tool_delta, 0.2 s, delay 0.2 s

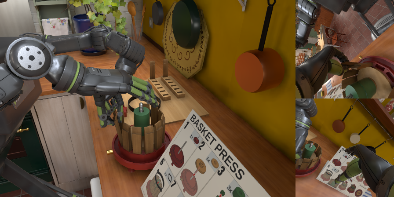R -50 280 419, 30 94 13, 88 -33 35, 96, tips 15 -12 123, 21 106 124, 4 106 125, -13 107 122, -28 104 102. L -107 420 573, 23 91 -34, 92 -9 38, 7, tips 14 -35 125, 24 -56 126, 7 -57 125, -10 -43 56, -22 -42 51. Base. Camera 1502, 0 51 86, 100 1 0

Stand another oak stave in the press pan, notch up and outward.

R500500500500500500500 L502509504509501496493t504479493i497511496m499509495r500501500l500500500 B500500500
